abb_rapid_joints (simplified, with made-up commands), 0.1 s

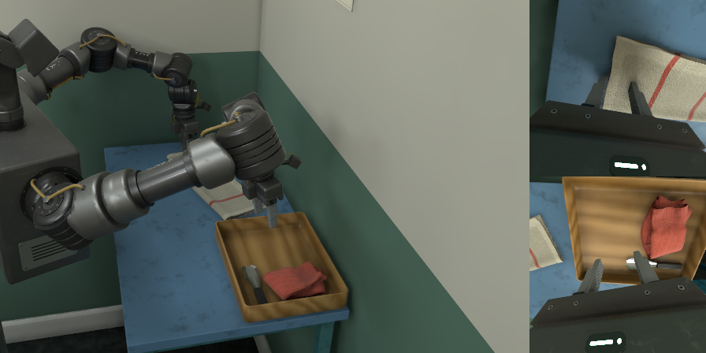R joints 126 36 -120 112 -70 13 -13, 528 -280 136, 18 -2 -98, -9 -100 0, 54. L joints 103 26 -118 71 -67 21 -51, 638 277 15, 3 -10 -99, -13 -99 9, 40. Torso joints 603. Base. Camera -232 -1230 969, 53 67 -51, 80 -59 6
T_ROB_R: MoveAbsJ [125.7,36.4,-119.8,112.0,-70.4,13.4,-12.6], v10, fine, tool0;
T_ROB_R: g_MoveTo 54.4;
T_ROB_L: MoveAbsJ [102.7,26.3,-117.7,70.5,-67.4,20.6,-51.2], v10, fine, tool0;
T_ROB_L: g_MoveTo 40.4;
Set_torso [603.4];
Set_base [0.0,0.0,0.0];

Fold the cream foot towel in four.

T_ROB_R: MoveAbsJ [125.6,36.3,-119.8,111.8,-70.4,13.5,-12.7], v10, fine, tool0;
T_ROB_L: MoveAbsJ [102.4,25.7,-117.6,70.9,-67.4,19.9,-50.4], v30, fine, tool0;
T_ROB_L: g_MoveTo 30.4;
